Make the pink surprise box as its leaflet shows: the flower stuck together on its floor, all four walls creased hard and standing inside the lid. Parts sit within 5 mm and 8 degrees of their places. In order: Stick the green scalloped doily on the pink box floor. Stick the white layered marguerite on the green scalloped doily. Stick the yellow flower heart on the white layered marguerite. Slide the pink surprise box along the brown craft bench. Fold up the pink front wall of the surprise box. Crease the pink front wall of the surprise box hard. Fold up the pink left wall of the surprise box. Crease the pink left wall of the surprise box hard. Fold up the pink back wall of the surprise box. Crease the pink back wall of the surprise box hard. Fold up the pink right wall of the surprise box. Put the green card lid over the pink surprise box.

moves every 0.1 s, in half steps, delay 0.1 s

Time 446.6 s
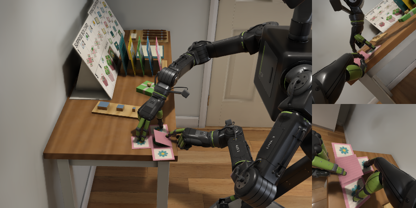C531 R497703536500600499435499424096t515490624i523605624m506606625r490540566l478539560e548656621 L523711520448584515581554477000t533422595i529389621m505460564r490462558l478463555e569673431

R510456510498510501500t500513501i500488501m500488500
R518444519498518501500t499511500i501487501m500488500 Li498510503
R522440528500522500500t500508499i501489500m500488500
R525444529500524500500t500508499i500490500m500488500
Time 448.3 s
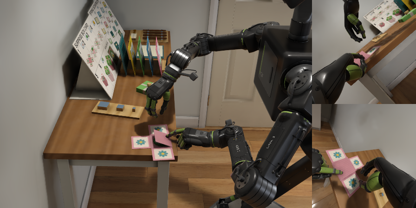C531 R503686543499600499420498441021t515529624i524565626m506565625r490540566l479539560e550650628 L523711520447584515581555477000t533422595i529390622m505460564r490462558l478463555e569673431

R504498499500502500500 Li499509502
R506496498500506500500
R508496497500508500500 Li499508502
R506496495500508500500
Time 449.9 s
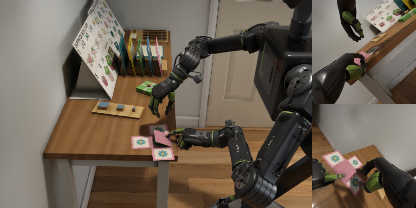C531 R507684540497600499409497459023t515528625i524566626m506565625r490540566l479539560e548652624 L523711520447584515581555477000t533422595i529390621m505460564r490462558l478463555e569673431

R508496497500508500500
R508496497500508500500
R508496497500508500500
R508496497500508500500 L502504499
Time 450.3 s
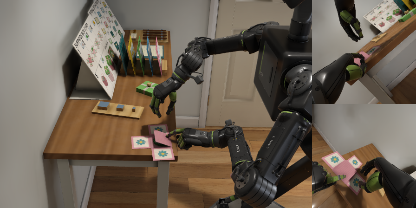C531 R509683540497600499406497465023t515528625i524566626m506565625r490540566l479539560e547653622 L523711520447584515581555477000t533422595i529390621m505460564r490462558l478463555e569673431

R506496498500508500500 L502496499e490492500
R506496498498508501500 L504484499
R508496497498508501500 L508476501
R509496495500508500500 L513470500i499505502
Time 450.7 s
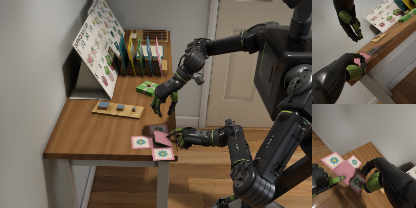C531 R510683539496600499405496470023t515528625i524566626m506565625r490540566l479539560e546653621 L524709520448584514581554477000t533422595i528397624m505460564r490462558l478463555e568672431

R509496495500508500500 L520468502i499502501
R508496497500508500500 L528472503i501493498
R509498493500508500500 L541486506i501491497
R512500486500508500500 L550500509i501491497e512520509
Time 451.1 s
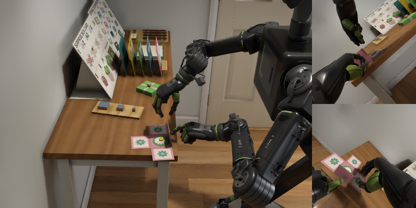C531 R511683538496600499403496476023t515528625i524566626m506565625r490540566l479539560e545654618 L529703520449585514581553477000t533422595i528396624m505460564r490462558l478463555e569673431

R514500479500508500500 L560518512e517528515
R514502479500508500500 L568532516e526536520
R514502479501510502500 L568546518e533538523
R514502479500510503500 L560552519e533536523
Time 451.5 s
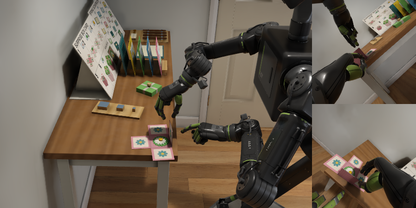C531 R514683534495600500402495483023t515528625i524566626m506565625r490540566l479539560e543656612 L543710524449585514581553477000t533422595i529390621m505460564r490462558l478463555e574680436

R512502480498508501500 L544544514e524526517
R511502484499508498500 L527530509
R508500491 L512516506
hold
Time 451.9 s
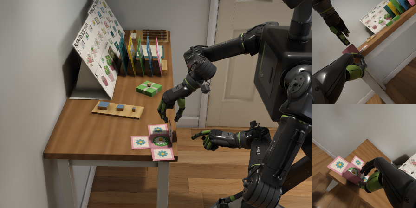C531 R516684530495600499401495489023t515528625i524566626m506565625r490540566l479539560e542657607 L550717526448585514581553477000t533422595i529390621m505460564r490462558l478463555e578685439

hold
hold
hold
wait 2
R496512501500500497500
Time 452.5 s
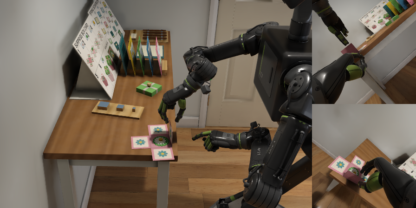C531 R516684530495600499401495489023t515528625i524566626m506565625r490540566l479539560e542657607 L550717526449585514581553477000t533422595i529390621m505460564r490462558l478463555e578685439

R491526502502500493500e501502504
R493530501
R498522501500500497500
R503512500
